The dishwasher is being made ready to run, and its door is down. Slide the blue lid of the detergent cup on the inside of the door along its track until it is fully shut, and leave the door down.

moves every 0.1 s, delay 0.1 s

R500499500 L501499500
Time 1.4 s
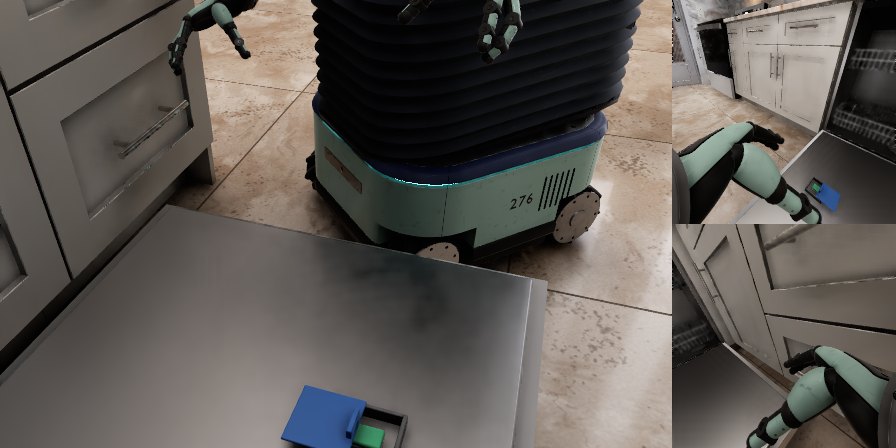C536 R453581465518557420402513487080t513490603i518589604m503590605e469523570 L524548399444567452432495573081t513510603i518411604m503411605e604501449

L497503498501498502500
L492509493502494504500e487516495
L487514488504490505500e480525486
L484518485505487507500e474529485
L482521483505485509500e471528483
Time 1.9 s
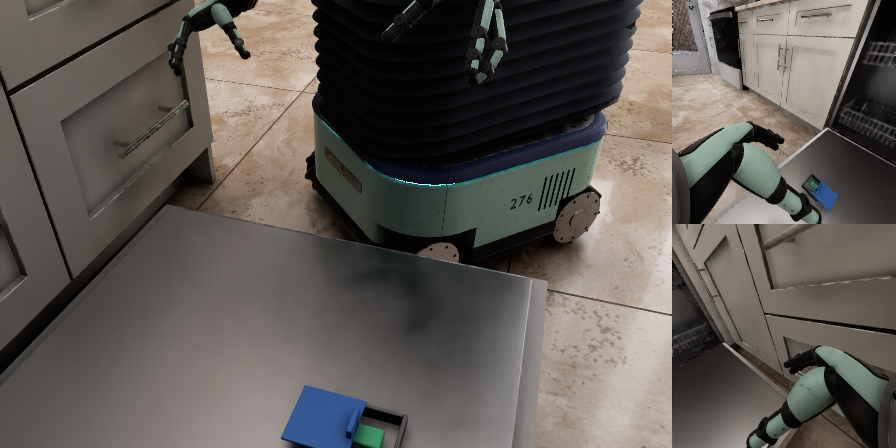C536 R453581465518557420402513487080t513490603i518589604m503590605e469523570 L520553394445566449425488565081t513510603i518411604m503411605e599507445

L482521483506485509500e471525478
R501498501 L483521483506485509500e472522481
L484521483505485509500
L485520482505486509500
L486520483505486509500
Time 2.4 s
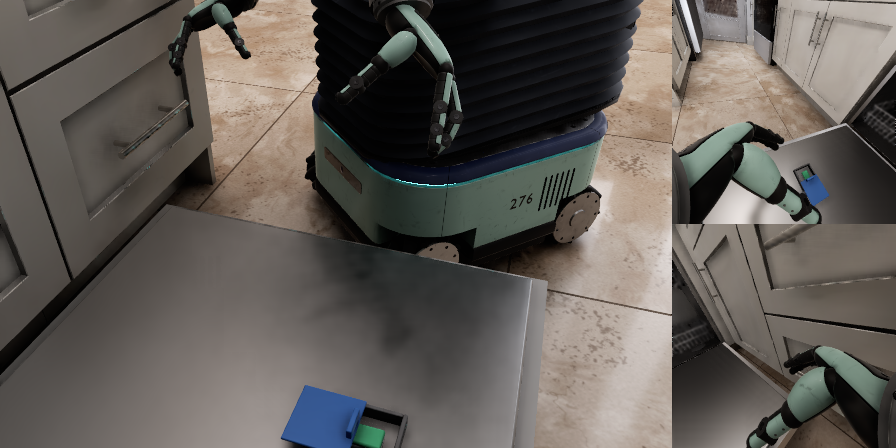C536 R453581465518557420402513487080t513490603i518589604m503590605e469523570 L510566384450562440414468539081t513510603i518411604m503411605e583521436

L486521483505485510500e475512485
L487520483505486510500e476510483
L488520483506486510500e478508482
L489520484505486510500e478507484
L490520484505486510500
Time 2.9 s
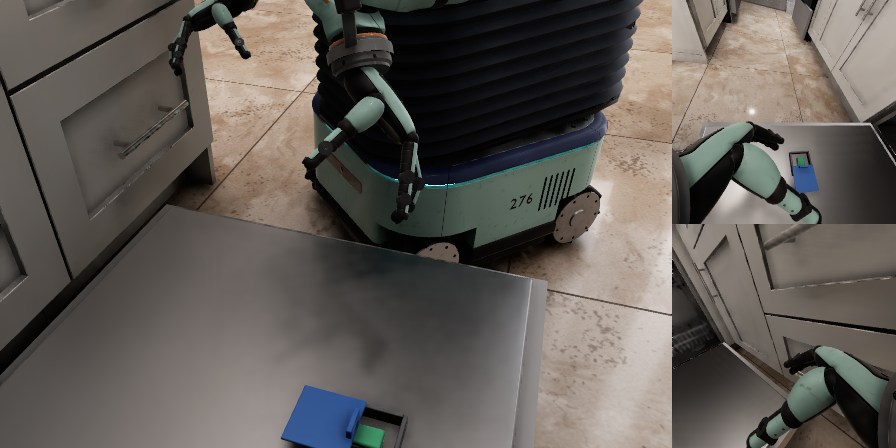C536 R453581465518557420402513487080t513490603i518589604m503590605e469523570 L503578374456559432415449510081t513510603i518411604m503411605e570527429

L490519484505486510500
L491519485504486510500
L492520485504486510500e479504493
L493520485504486511500e481502488
L493520486504486511500e483501487
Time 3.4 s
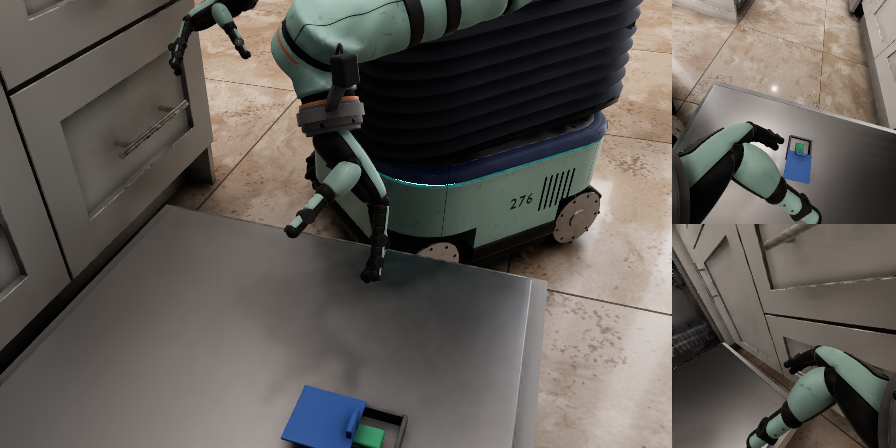C536 R453581465518557420402513487080t513490603i518589604m503590605e469523570 L498590365465557426427433483081t513510603i518411604m503411605e558530424

L494520487504486510500e482501490
L495520487504486510500
L495519487504487511500
L496519488504487511500
L497518489503487510500
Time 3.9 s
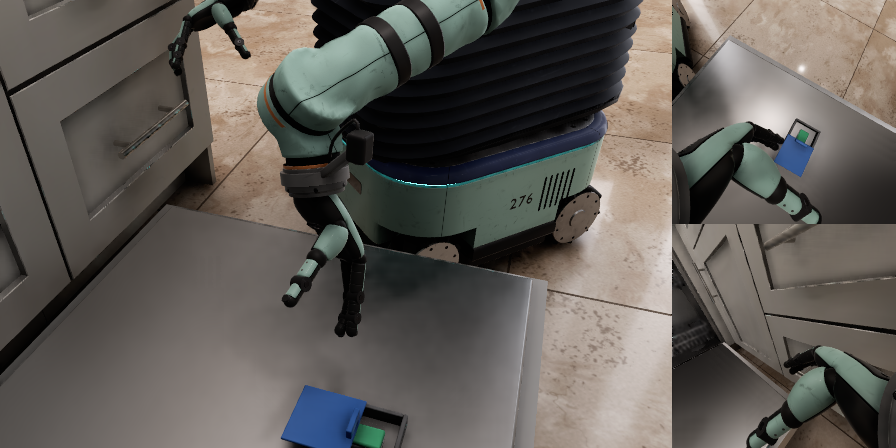C536 R453581465518557420402513487080t513490603i518589604m503590605e469523570 L494602357474556421450422461081t513510603i518411604m503411605e548530420

L498516491502489509500
L498512494502491508500
L499508496501493505500
L500504498501496503500
hold
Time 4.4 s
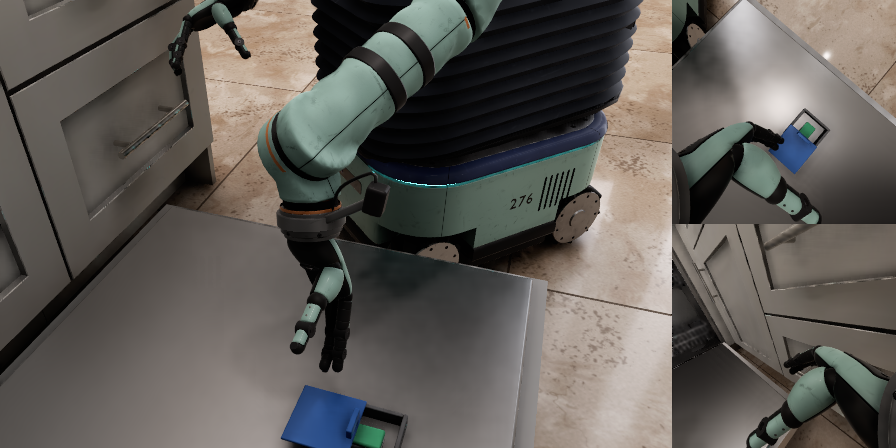C536 R453581465518557420402513487080t513490603i518589604m503590605e469523570 L494611353481556419470418451081t513510603i518411604m503411605e540530418

hold
L500498500
hold
L500500499
L499505495
L498510490
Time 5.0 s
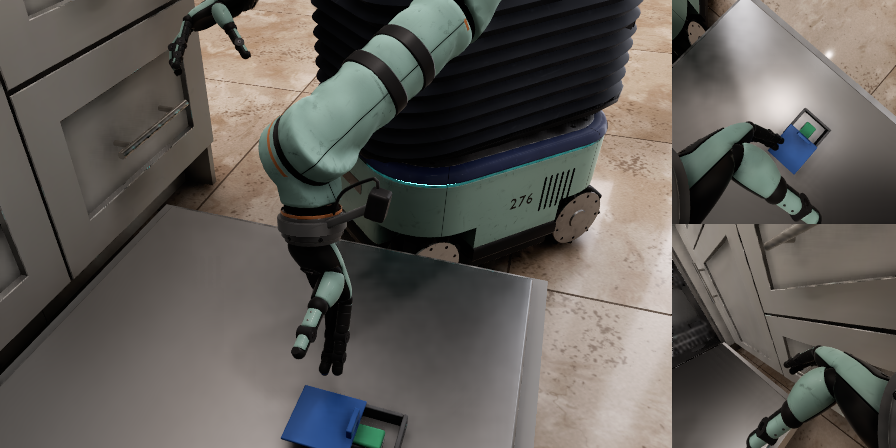C536 R453581465518557420402513487080t513490603i518589604m503590605e469523570 L494612352481556420470418450081t513510603i518411604m503411605e539530418

L499513487499500500500
L500511485
L502508487
L505504490e485494490
L508500493e493498497
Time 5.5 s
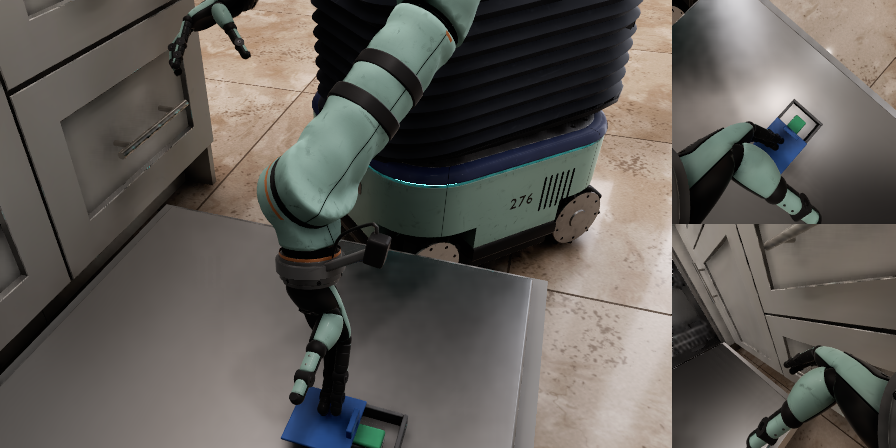C536 R453581465518557420402513487080t513490603i518589604m503590605e469523570 L494618345481555419470418451081t513510603i518411604m503411605e530527410

L512498496e502501501
L517498495e506502502
L520498494e506502503
L521498494e507502502
L520498494e508501500
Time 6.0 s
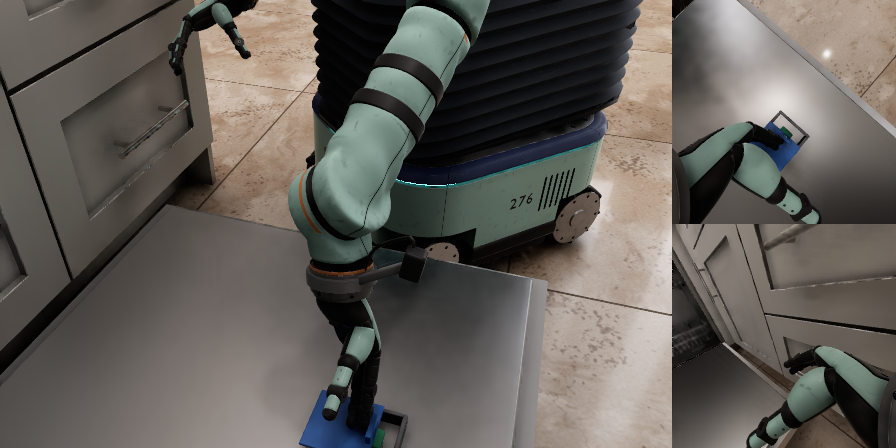C536 R453581465518557420402513487080t513490603i518589604m503590605e469523570 L502619341481556419471418451081t513510603i517411604m503411605e531528411

L516497495e505501500
L511498497i501499500e502501500
L508498498i503499500
L507498498i503499500
L505498499500501499500e497500500
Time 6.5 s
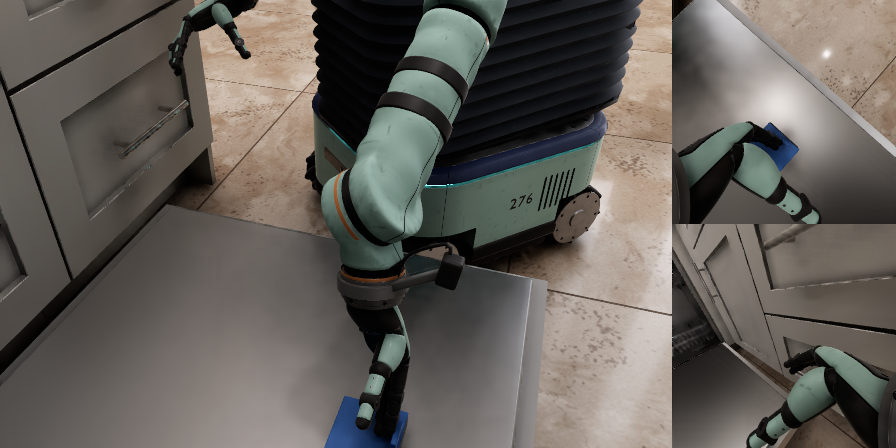C536 R453581465518557420402513487080t513490603i518589604m503590605e469523570 L508619339480556419471418451081t513510603i514412604m503411605e535528412

L504498499i507499500
Li508498500
Li509498500
L502497500i510498500
L496494502
L490488504i510498500
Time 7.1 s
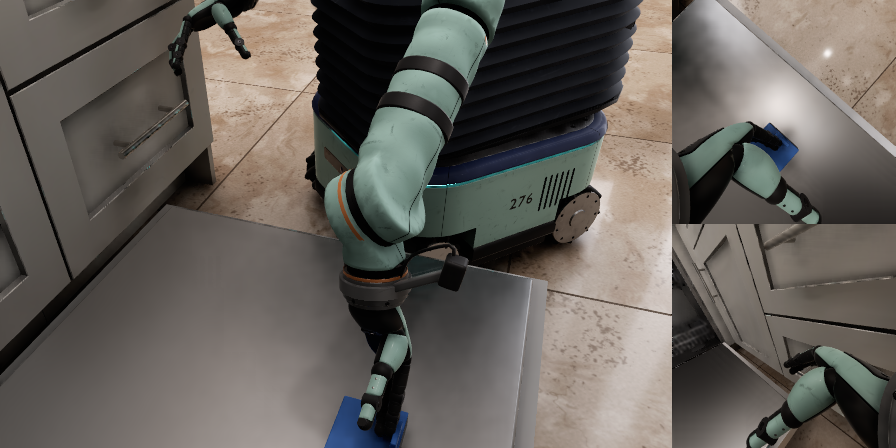C536 R453581465518557420402513487080t513490603i518589604m503590605e469523570 L508618339480556420472418450081t513510603i514412604m503410605e534529413

L490476506i508499500
L493466509i502500500
L496458514i496500500
R500499500 L497454520i495501500
L498455526i496501500
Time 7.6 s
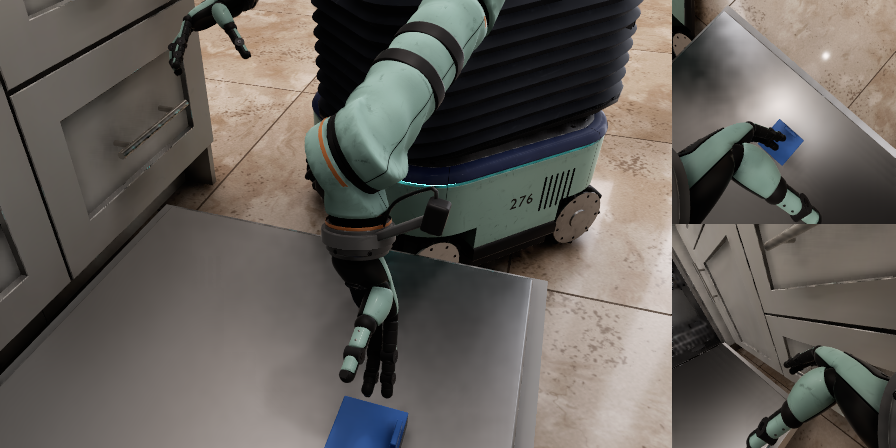C536 R453581465518557420402513487080t513490603i518589604m503590605e469523570 L504605344480556420470418450081t513510603i522410604m503410605e540531423

L500458528i498500500e519501525
L501465525e523499513
L501475520e523498503
L501487511e513499498
Le503500498
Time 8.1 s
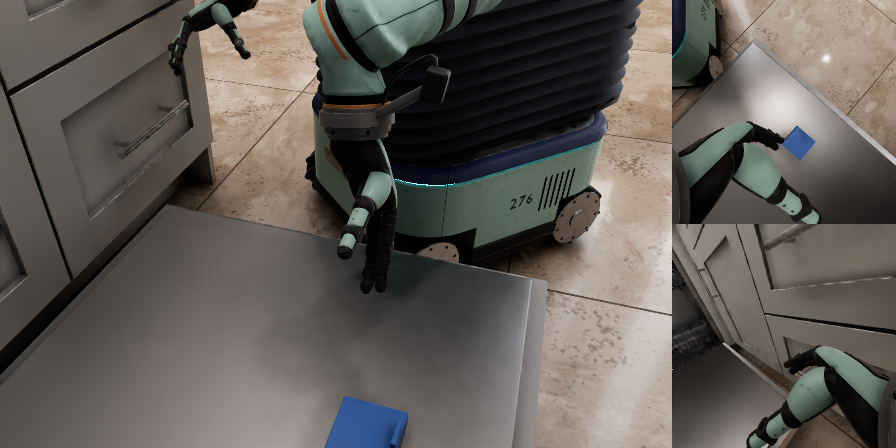C536 R453581465518557420402513487080t513490603i518589604m503590605e469523570 L504585357480556419470418451081t513510603i518410604m503410605e552531433

hold
hold
L500498501
hold
hold
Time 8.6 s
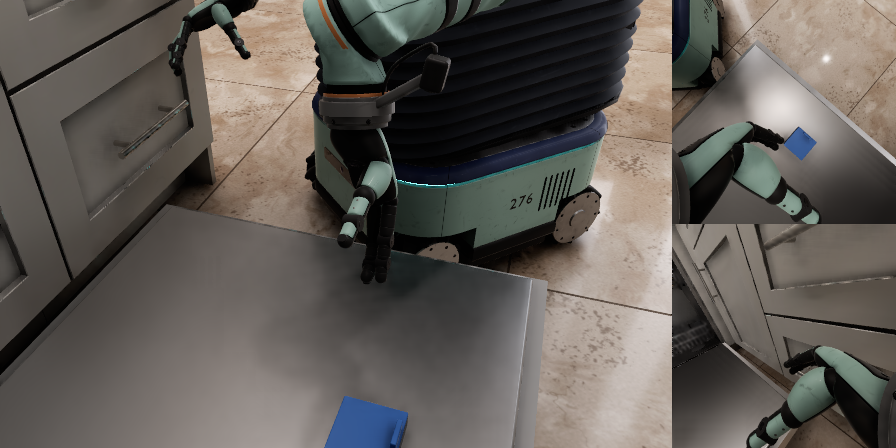C536 R453581465518557420402513487080t513490603i518589604m503590605e469523570 L504584358480556419470418451081t513510603i518411604m503410605e553531433

hold
hold
hold
hold
hold
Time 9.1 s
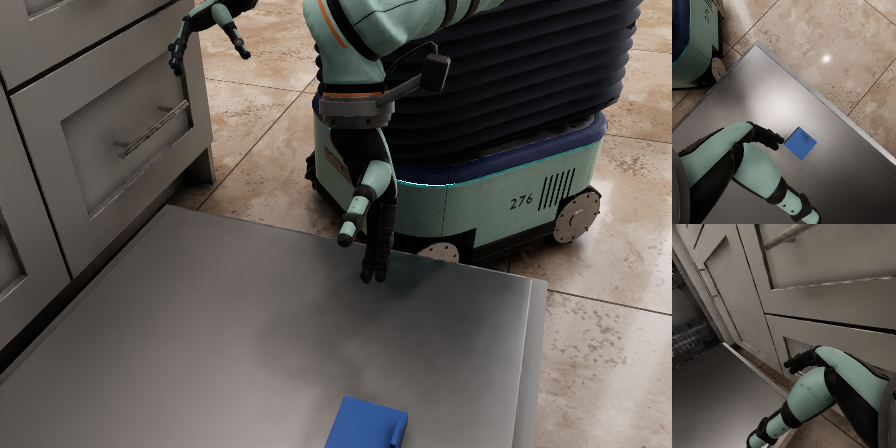C536 R453581465518557420402513487080t513490603i518589604m503590605e469523570 L504584358480556419470418451081t513510603i518411604m503410605e553531433

done
